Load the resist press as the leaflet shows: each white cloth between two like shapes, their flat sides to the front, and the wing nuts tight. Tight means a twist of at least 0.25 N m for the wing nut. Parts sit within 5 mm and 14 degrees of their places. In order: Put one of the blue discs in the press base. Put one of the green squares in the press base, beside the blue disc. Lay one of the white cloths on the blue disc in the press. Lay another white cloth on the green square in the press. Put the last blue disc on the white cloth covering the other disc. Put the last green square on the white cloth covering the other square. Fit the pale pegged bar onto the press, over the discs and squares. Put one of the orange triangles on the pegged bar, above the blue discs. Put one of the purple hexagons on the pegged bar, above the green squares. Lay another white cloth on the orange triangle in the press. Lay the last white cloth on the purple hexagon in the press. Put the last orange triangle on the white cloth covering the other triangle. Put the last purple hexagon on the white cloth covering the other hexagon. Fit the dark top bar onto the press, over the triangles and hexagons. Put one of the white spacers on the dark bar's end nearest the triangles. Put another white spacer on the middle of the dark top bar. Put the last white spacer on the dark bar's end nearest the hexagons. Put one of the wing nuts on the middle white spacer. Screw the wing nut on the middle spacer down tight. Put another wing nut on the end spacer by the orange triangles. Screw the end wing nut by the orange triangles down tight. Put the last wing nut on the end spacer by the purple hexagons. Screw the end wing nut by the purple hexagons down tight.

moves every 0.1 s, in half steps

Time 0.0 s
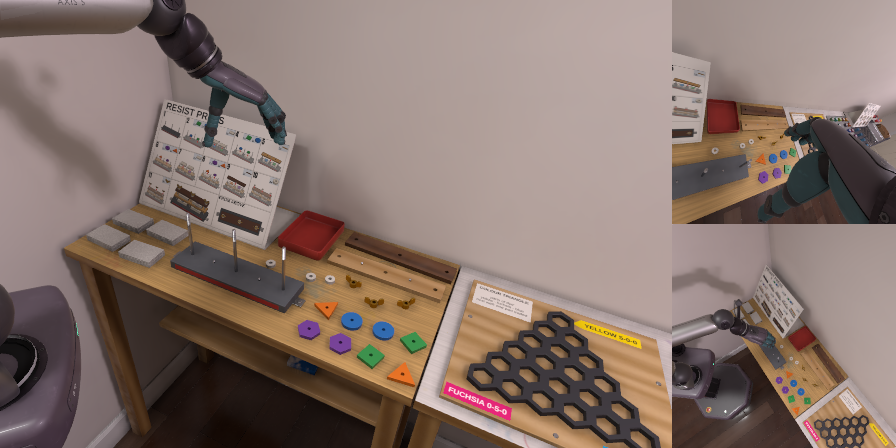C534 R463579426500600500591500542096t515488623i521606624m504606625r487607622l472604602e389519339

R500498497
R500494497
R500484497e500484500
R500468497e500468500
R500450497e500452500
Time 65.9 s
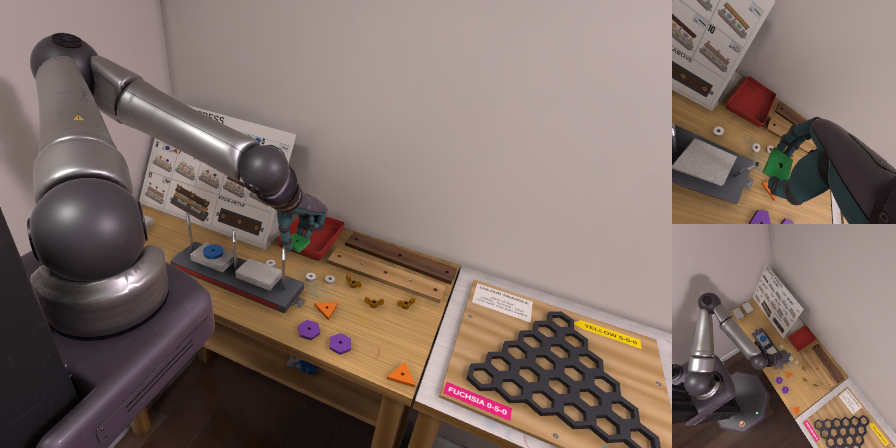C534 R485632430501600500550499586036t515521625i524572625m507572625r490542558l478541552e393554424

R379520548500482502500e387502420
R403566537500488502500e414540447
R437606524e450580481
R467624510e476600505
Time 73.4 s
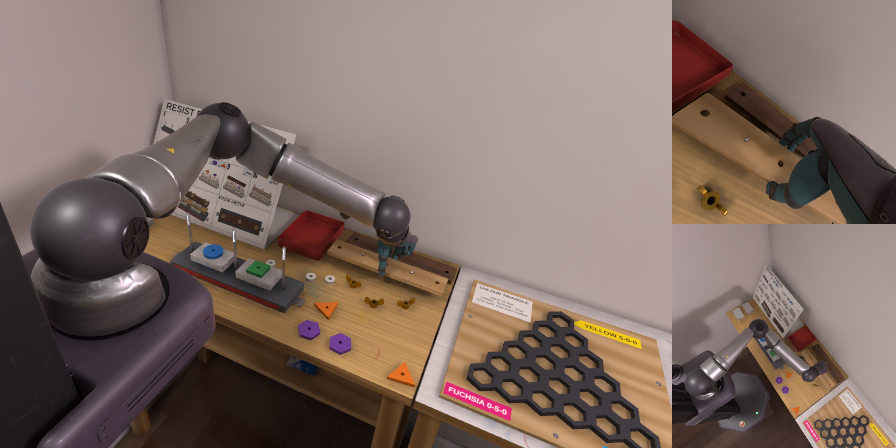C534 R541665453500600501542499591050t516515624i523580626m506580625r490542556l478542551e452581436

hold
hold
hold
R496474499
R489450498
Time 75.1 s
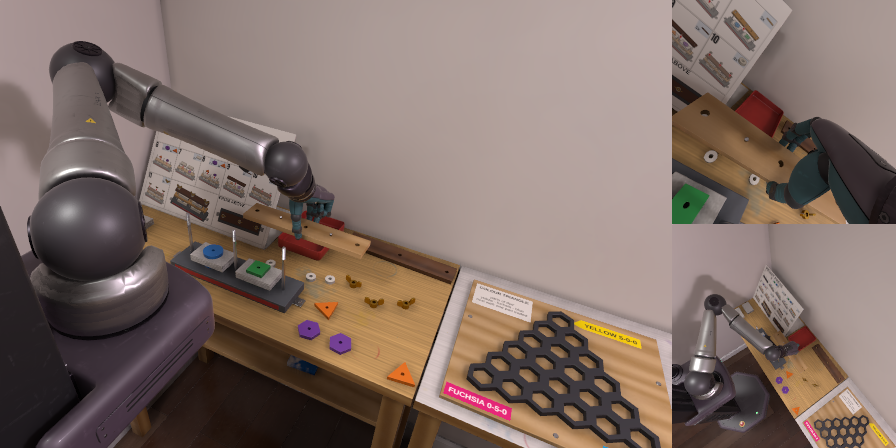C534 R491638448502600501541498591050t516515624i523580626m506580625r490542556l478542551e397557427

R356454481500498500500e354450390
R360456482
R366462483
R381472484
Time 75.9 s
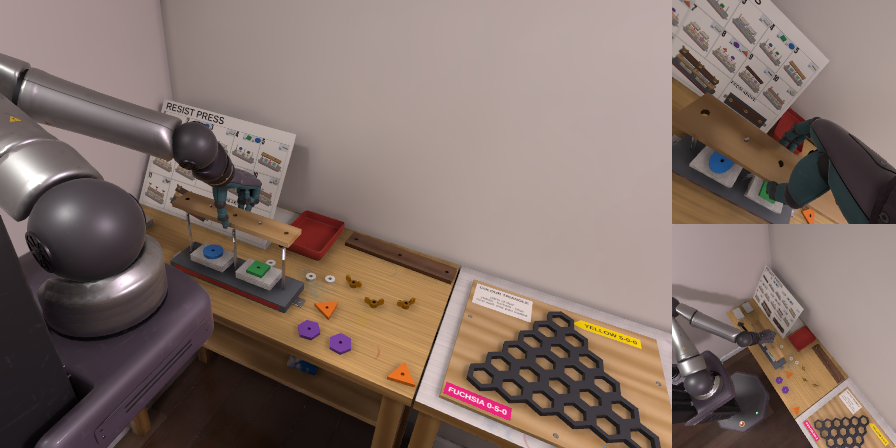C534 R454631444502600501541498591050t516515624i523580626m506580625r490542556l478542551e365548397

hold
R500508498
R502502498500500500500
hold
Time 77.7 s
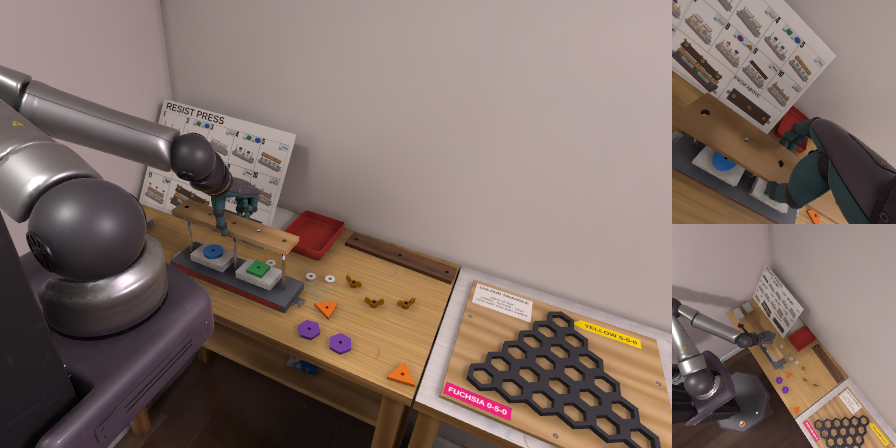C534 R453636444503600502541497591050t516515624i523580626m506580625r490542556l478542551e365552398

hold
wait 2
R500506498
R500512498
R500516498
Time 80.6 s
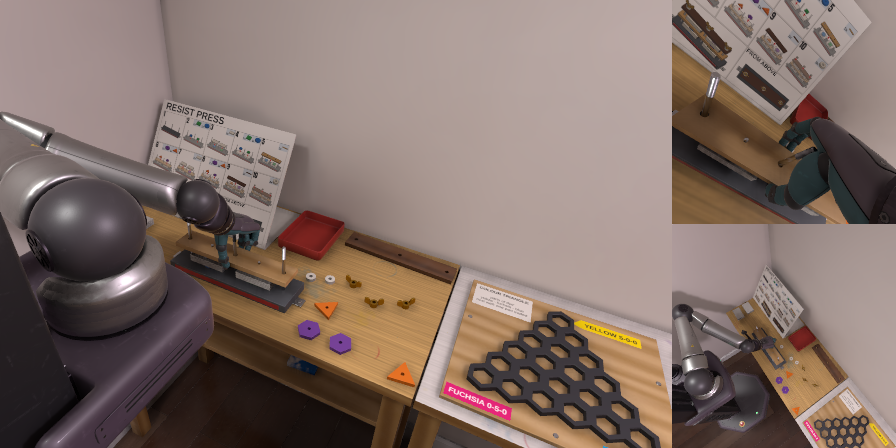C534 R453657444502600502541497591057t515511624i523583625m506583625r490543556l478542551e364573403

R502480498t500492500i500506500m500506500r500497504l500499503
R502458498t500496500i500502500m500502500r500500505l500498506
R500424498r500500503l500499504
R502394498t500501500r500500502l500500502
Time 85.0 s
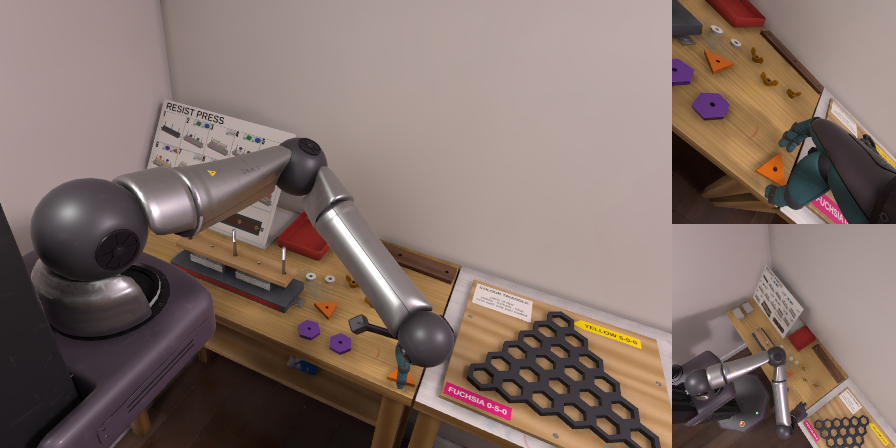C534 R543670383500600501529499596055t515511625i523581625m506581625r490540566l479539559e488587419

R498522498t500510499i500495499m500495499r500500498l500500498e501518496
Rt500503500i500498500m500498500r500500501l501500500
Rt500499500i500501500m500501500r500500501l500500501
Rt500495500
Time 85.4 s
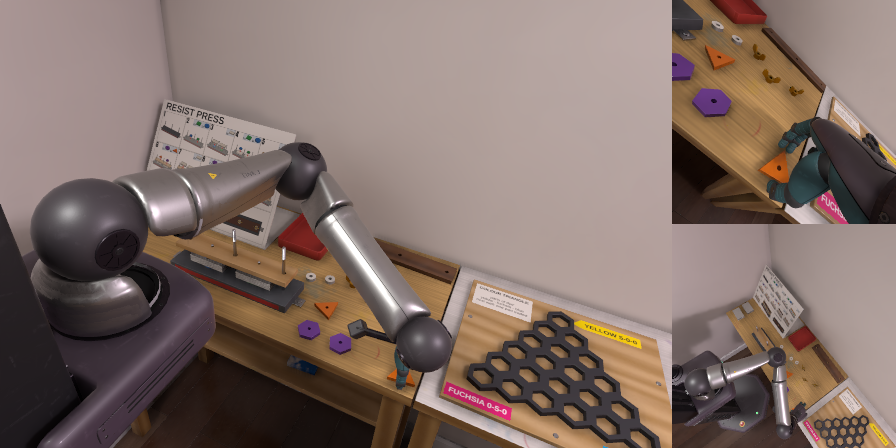C534 R543672383500600501529499596049t515516624i523580625m506580625r490540566l479539559e488589418

hold
Rt499496500
Rt500511500i500488500m500488500
R500498498t500512500
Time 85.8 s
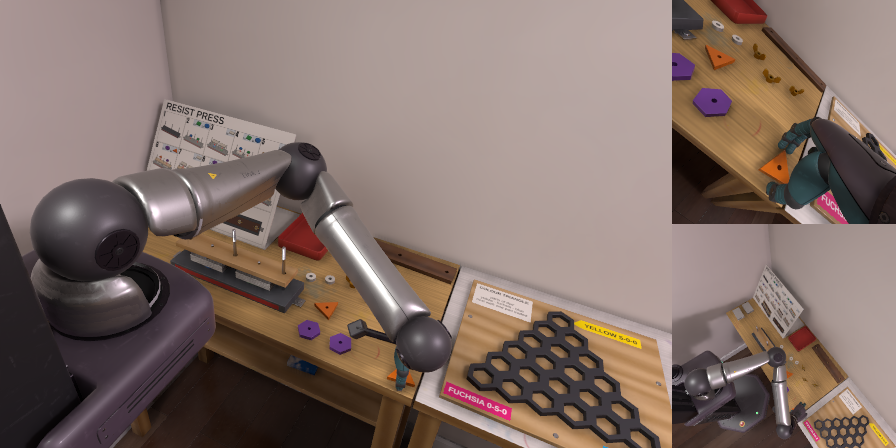C534 R543672382500600500529499596042t515517624i523574625m506574625r490540566l478539560e487589418

R500498500t500505500i500496500m500496500
Rt500505500i500500499m500500499r500500499l501500499
R500500500500498500500t500506499i500499499m500499499r500500497l501500497
hold
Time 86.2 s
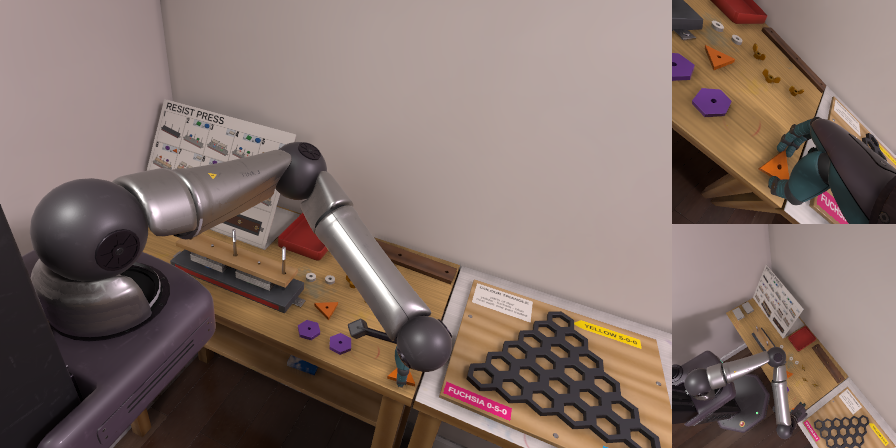C534 R543672383500600500529500596035t515522624i524572625m506572625r490540564l479539558e487589418

Rt500506499i500497500m500497500r500500497l500500497
R498498498r500500497
Ri499496500m500496499r500500497l500500498
Rt500506499r500500497l501501498
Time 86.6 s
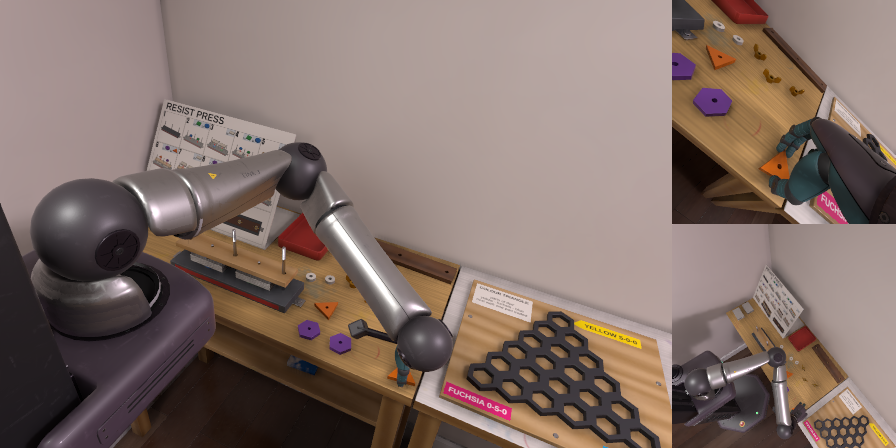C534 R543672383500600500529500596033t515523624i524571625m506571625r490540561l479540555e487589418

Rl501501498
hold
Rr500501498l500501498
R500490498
R500478498
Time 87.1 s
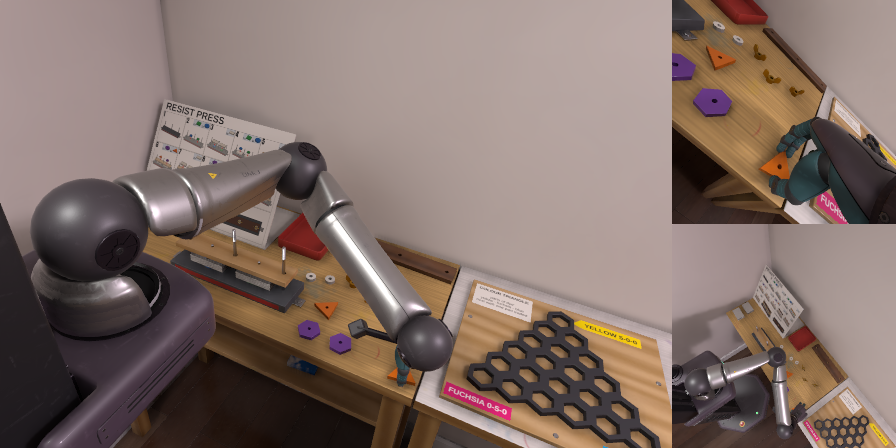C534 R543672383500600500529500596033t515523624i524571625m506571625r490541558l479541552e487589418

R500462498i500496499r500502499
R498452500
R498460500
hold
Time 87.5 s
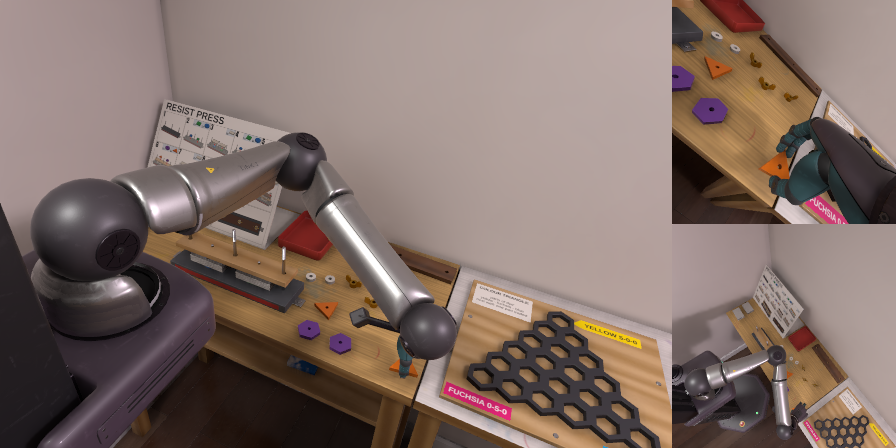C534 R543665383500600500529500596033t515523624i524570625m506571625r490543557l479541552e487585419

hold
hold
hold
R494470501e491490508
R485442507e479474518
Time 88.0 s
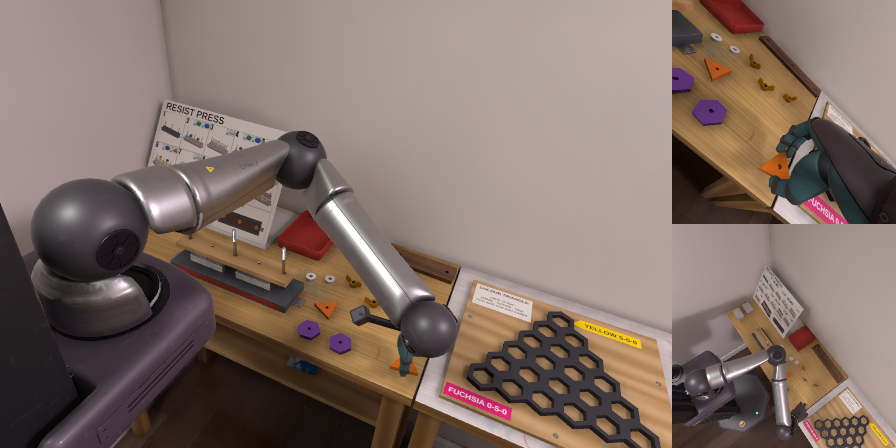C534 R543664383500600500529500596033t515523624i524570625m506571625r490543557l479541552e487584419

R462420524500502500500e454458535
R435416541e428448551
R409428558500504500500
R393442568e382448562
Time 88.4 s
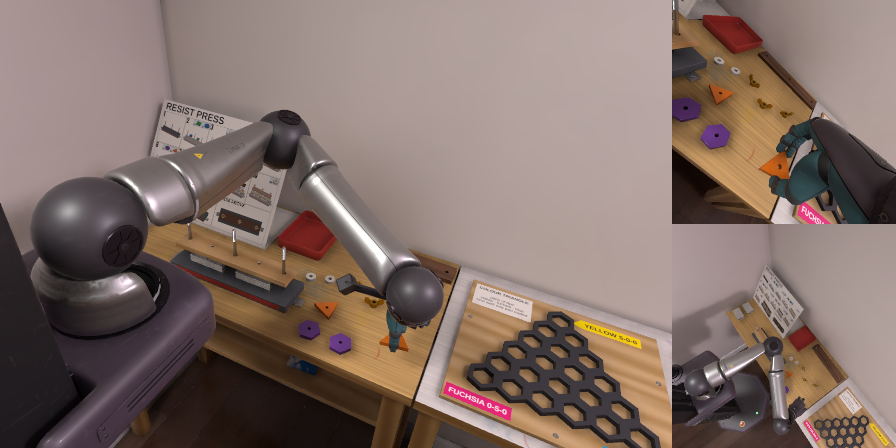C534 R535652388501600500530500595033t515523624i524570625m506571625r490543557l479541552e478577426

R386454573500504502500t502507499i499497500e367452558
R382460574500504502500e355454551
R382462574500506502500e345452540
R382462574t499507499m500497500e333450530
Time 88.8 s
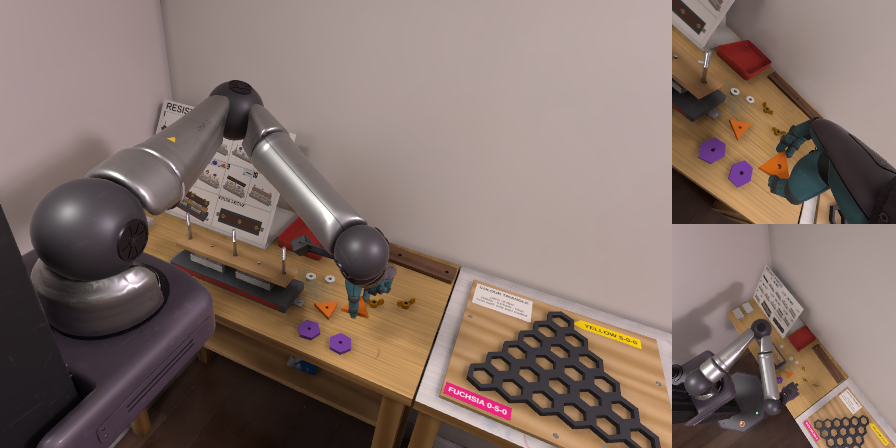C534 R519645398501600500532500595033t516523624i524570625m506571625r490543557l479541552e455569435

R382462574500506500500e321448514
R382462574e316446497
R382462574500506500500e304446479
R384462573500506502500e301446461
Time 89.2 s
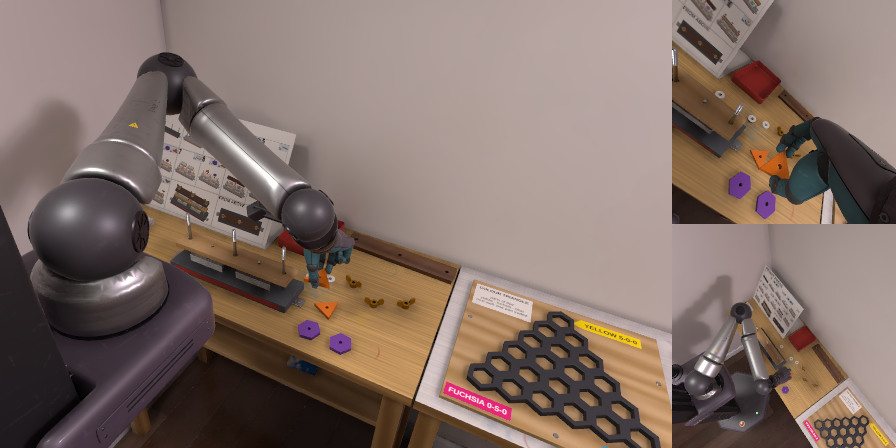C534 R498639412501600500535500594033t515523624i524570625m506571625r490543557l479541552e426561436

R384462573500506502500e299448439
R384462573e303448418
R384462573502504500500e309452397
R384462573502506500500t501506499m500496499e319456376
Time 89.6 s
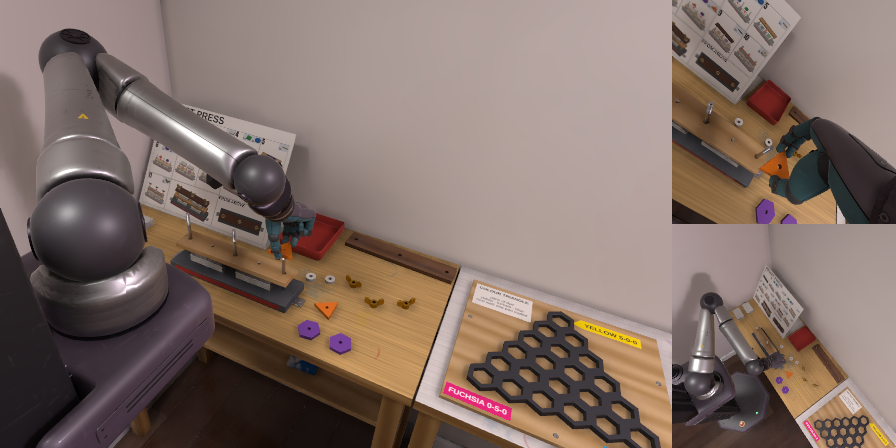C534 R479633424500600500537500593033t515523624i524570625m506571625r490543557l479541552e395553425

R384460575e337460363
R384462573500506500500e357462352
R384460575e382466352
R384464575500504500500
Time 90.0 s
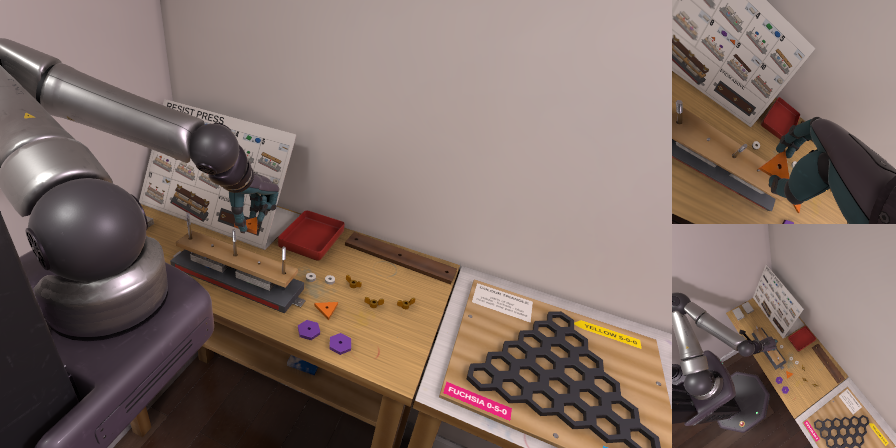C534 R461627437500600500540500591033t515523624i524570625m506571625r490543557l479541552e371546403

R384480575
R388502573502504500500
R407546559e454538442
R433586542e464568481
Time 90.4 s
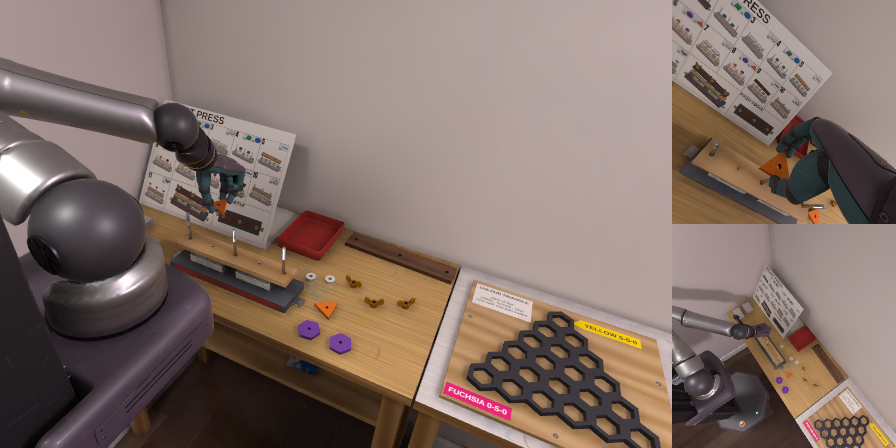C534 R443626448500600500542500591033t515523624i524570625m506571625r490543557l479541552e360545386

R462614524e472598512
R483620509e482608524
R496604501
R502578498
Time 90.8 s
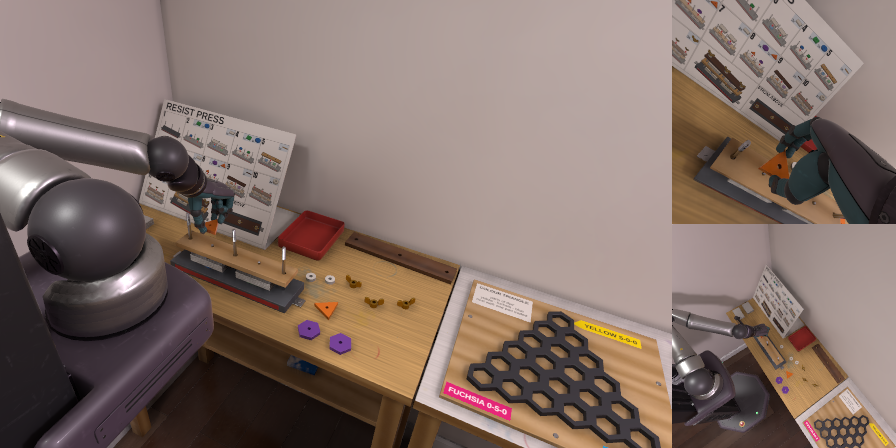C534 R438644452501600500542499591033t515523624i524570625m506571625r490543557l479541552e356561388

R502546498
R502522498
hold
hold
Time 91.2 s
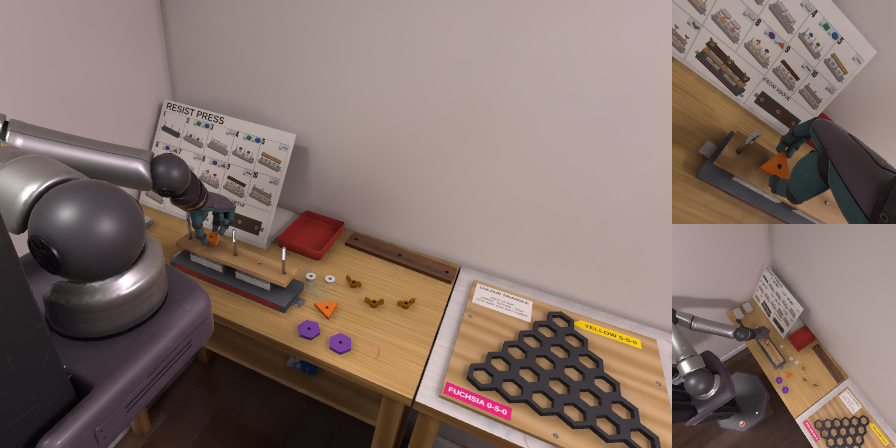C534 R438650452500600501542499591033t515523624i524570625m506571625r490543557l479541552e356566389

hold
hold
hold
hold
R504498497
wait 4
R502508498
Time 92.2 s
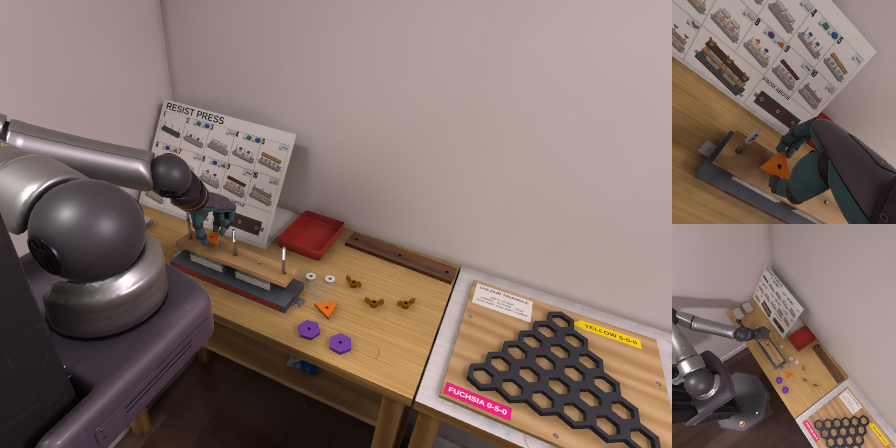C534 R439650451500600501542499591033t515523624i524570625m506571625r490543557l479541552e356566389

R503518495500498500500
R503526495
R504526497
R502518498500498500500
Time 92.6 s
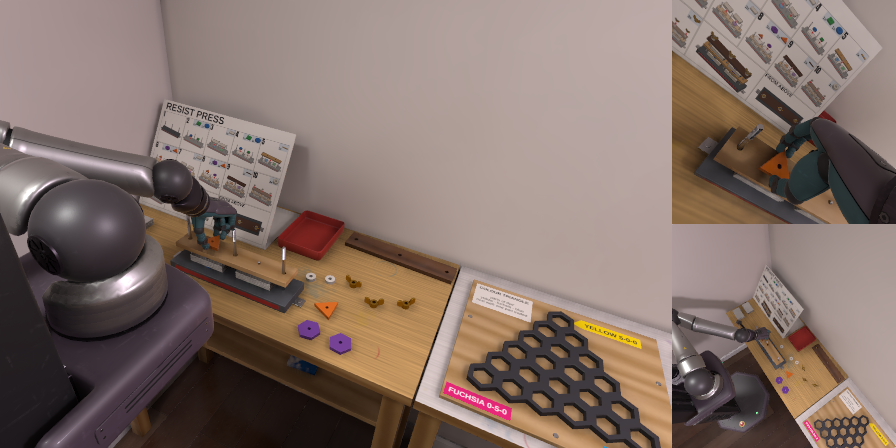C534 R439653451501600501542499591033t515523624i524570625m506571625r490543557l479541552e356570390

hold
hold
Rt502506499m500496498
hold
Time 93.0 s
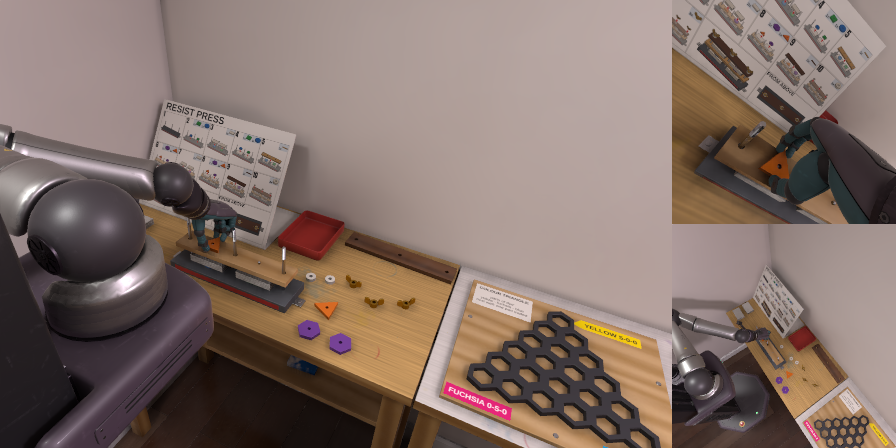C534 R439654451501600501541499591033t515523624i524570625m506571625r490543557l479541552e356571390

Rt500506499m500497499
Rt500503499i500499499m500499500
Rt499500500i500499500m500500501
R500500500t500498500i500502500m500502500
Rt500496500i500504500m500504500
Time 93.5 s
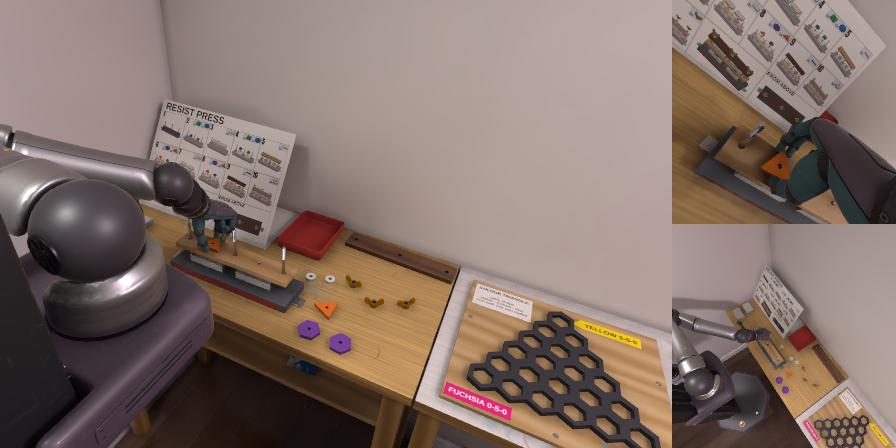C534 R439654451501600500541499591035t515522624i524572625m506572625r490543557l479541552e356571390

R502488498t500489500i500511500m500511500r500499502l500499502
R502468498t500487500i499511500m501511500r500498503
R507434493i499506500m501506500r500497504l500498505
R518402486t500498500i500501500r500499505l500499504
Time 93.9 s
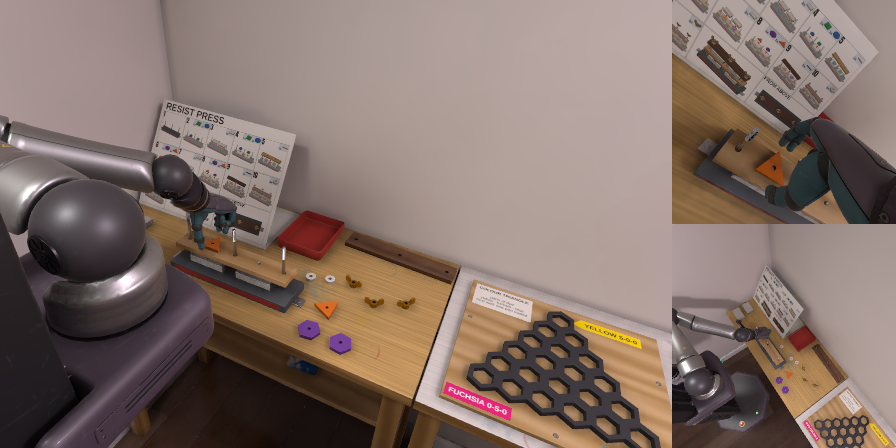C534 R439651451501600500541499591058t515510624i523582625m506583625r490540560l479540555e356567390

R539390472r500500504l500500503
R568398452500502500500t500502500r500501503l500500502
R595424433500504500500r500500502e540458551
R613454419r500500502l500500501e555486583
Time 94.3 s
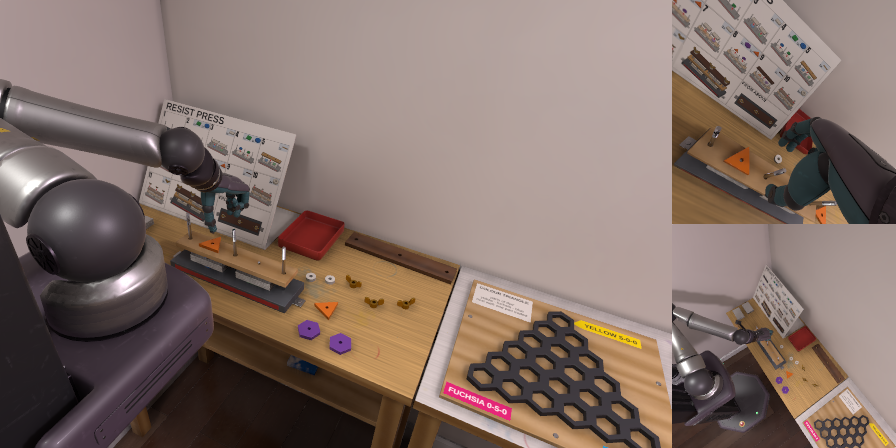C534 R450634444501600501542499591056t515511624i524582625m507582625r491540565l478539558e360555392

R622474413500506500500l501500501e574504606
R625486411500506500500e595510622
R625490410500506500500e619510628
R627492410500506500500e641512629
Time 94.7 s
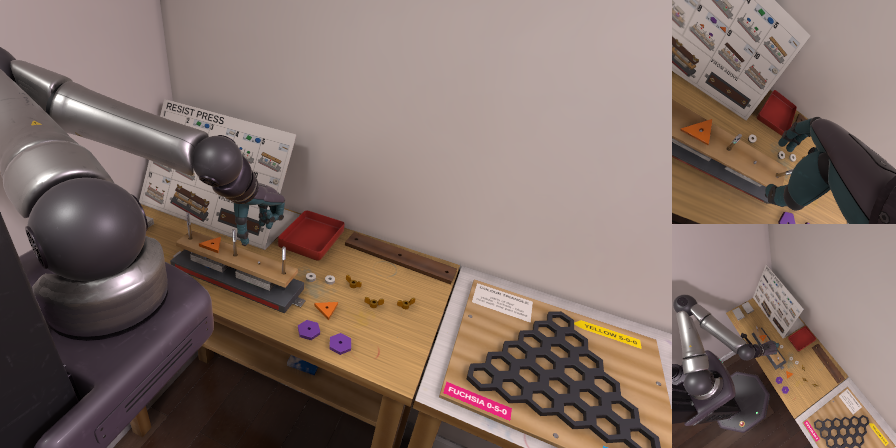C534 R469631430501600501545499589056t515511624i524582625m507582625r491540566l479539559e373556410

R627494410500508500500e662508621
R627494408500508500500e680508610
R627494408e698508594
R627494408500506500500e706510574
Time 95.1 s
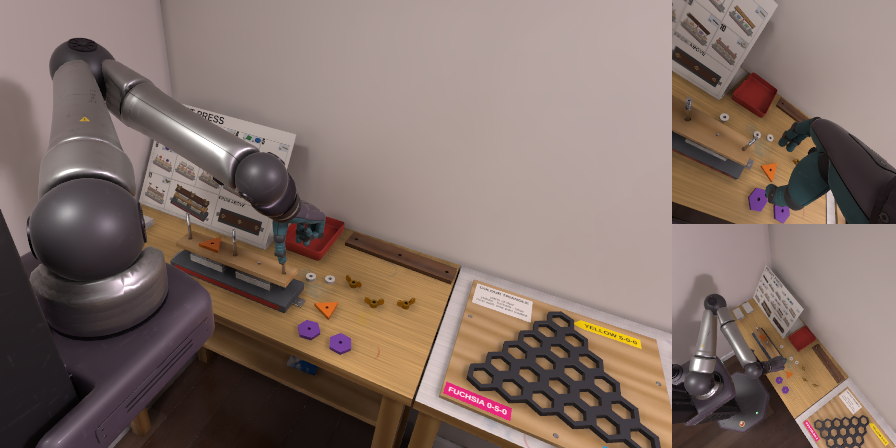C534 R487630418501600501548499588056t515511624i524582625m507582625r491540566l479539559e401557429

R625502409500506500500e710516553
R621516409500506500500e706522533
R607546420e689540516
R585584435e660560506
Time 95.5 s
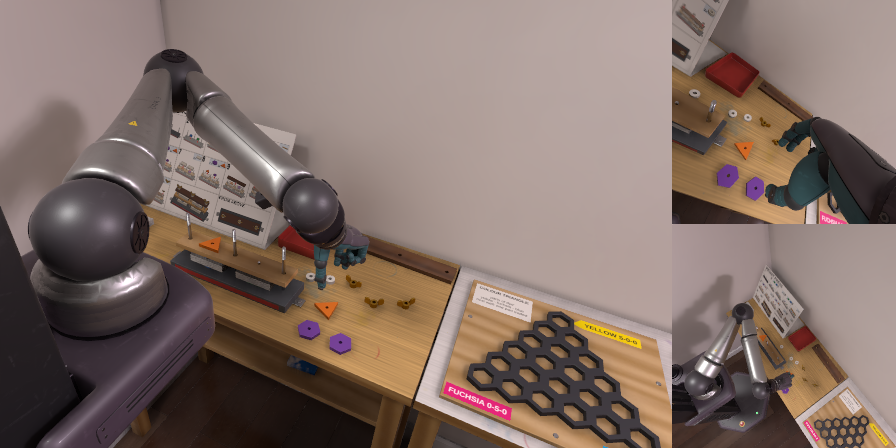C534 R508634403501600500550499586056t515511624i524582625m507582625r491540566l479539559e433560436

R559616456e616578502
R532636474e576586502
R512634488500502500500e545582499
R501618494
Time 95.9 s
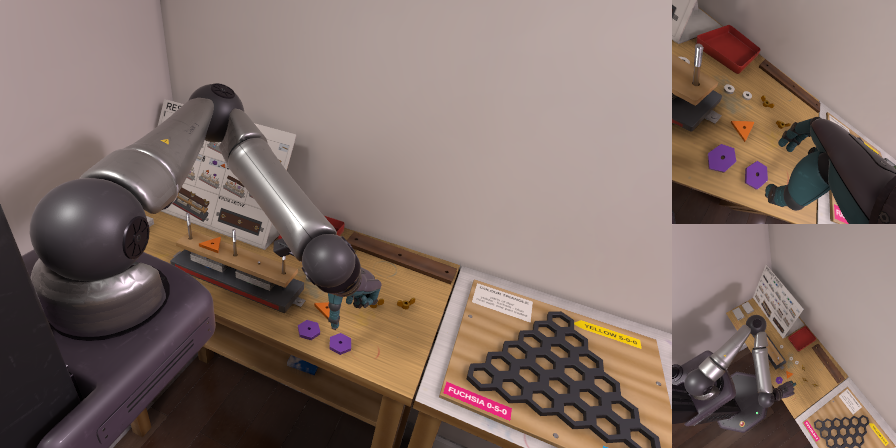C534 R513654399500600500550500586056t515511624i524582625m507582625r491540566l479539559e449573436

R499586496
R499550496
R500522498
hold
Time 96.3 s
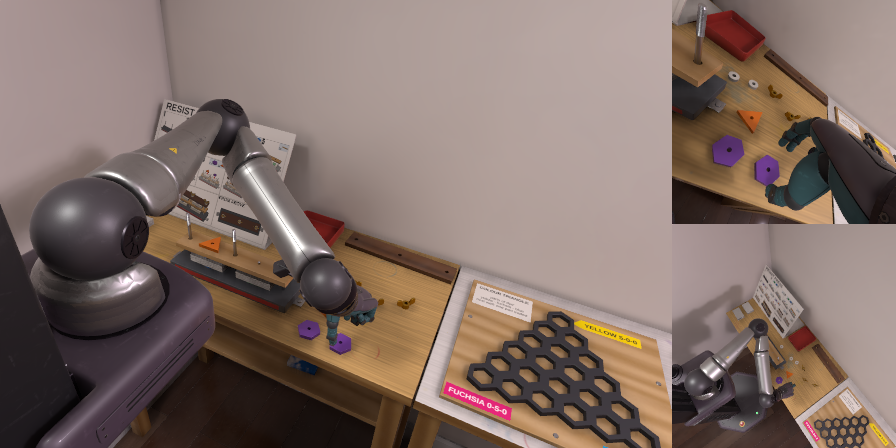C534 R513663399500600500551500586056t515511624i524582625m507582625r491540566l479539559e452579436

hold
hold
R500514498
R500528498500502500500
R500542498
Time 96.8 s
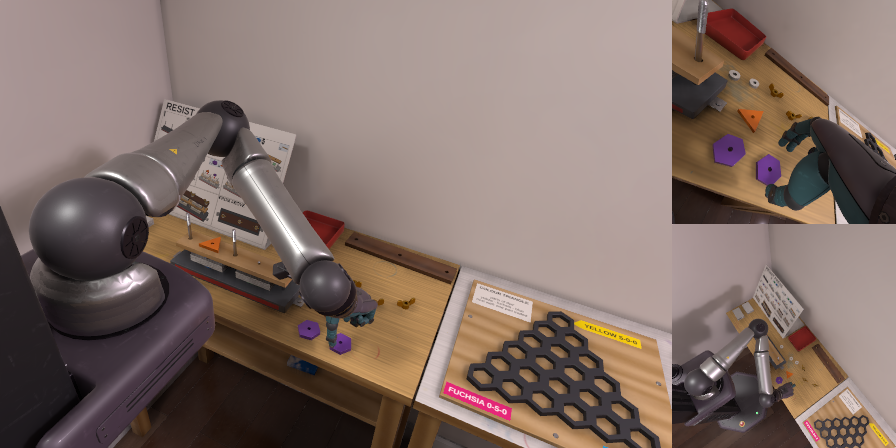C534 R513664399500600500551500586056t515511624i524582625m507582625r491540566l479539559e452580436

R500544498500504500500
R500538498
R500528498
hold
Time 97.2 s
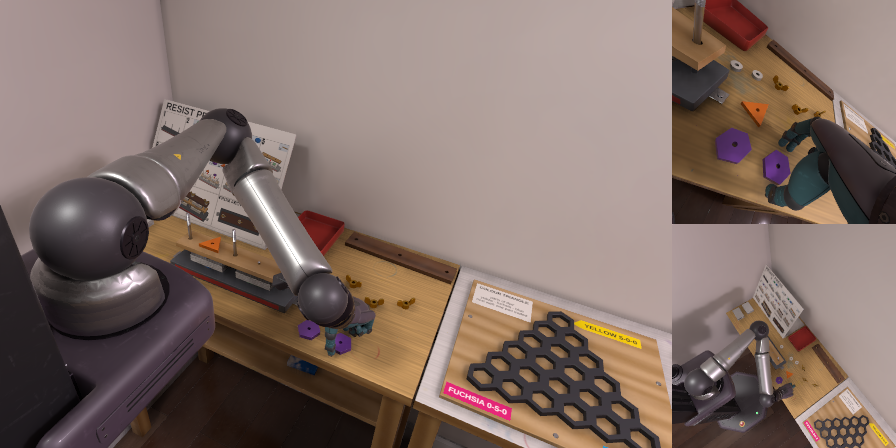C534 R513671399500600500553500585056t515511624i524582625m507582625r491540566l479539559e453583435

hold
hold
hold
Rt500512500i500488500m500488500
hold
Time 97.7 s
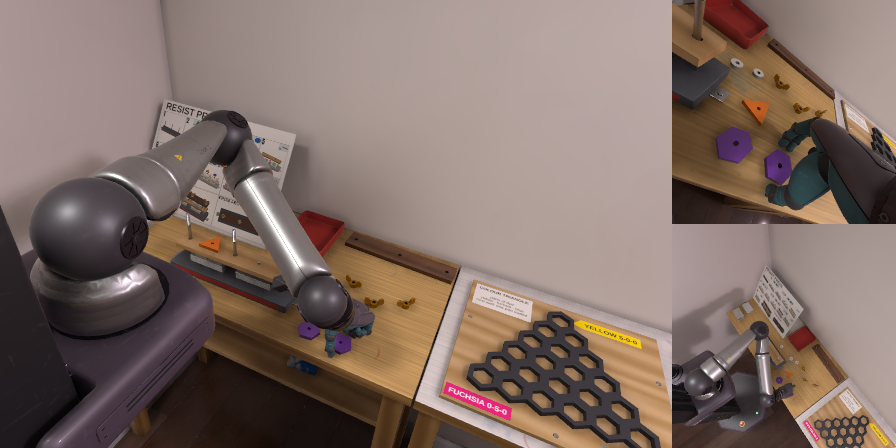C534 R513672399500600500553500585051t515514624i524579626m507580625r491540566l479539559e453584435

Rt500503500i500497500m500496500
Rt500504499i499500499m500500499r500500499l500500499
Rt500507499i499498499m499499499r500500497l500500497
hold
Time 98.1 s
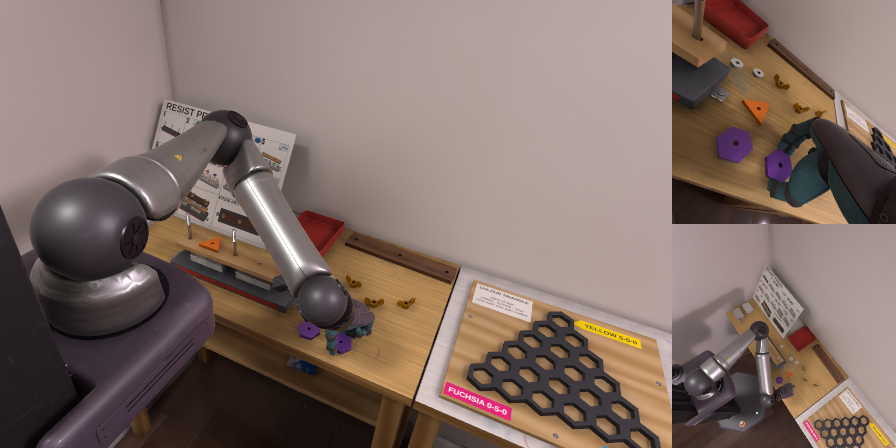C534 R513672399500600500553500585041t515519624i523574625m506575625r491540565l479539558e453584435

Ri500496500m500497500r500500497l500500497
Rt500506499m500496499r499500497
R500498498t500507499l500501498
R500490498i500496499r500500497l500501498
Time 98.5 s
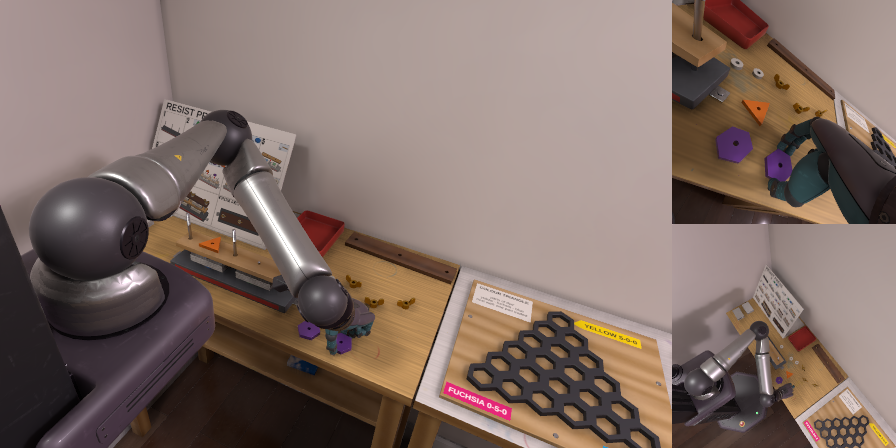C534 R513672399500600500553500585040t515519624i524574625m506574625r490540561l479540555e453584435

R500478498e491492504
R500462498
R500452498r500501499l500501499
R500460498
